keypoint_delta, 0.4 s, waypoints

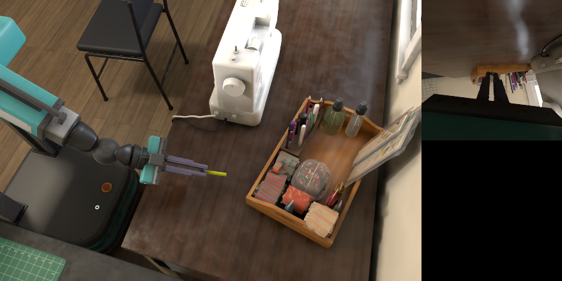R -116 906 433, 90 44 -5, 20 -29 94, 10. Camera 981, -9 86 50, 100 10 0

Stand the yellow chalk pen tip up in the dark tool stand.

R558438513489522548489514520
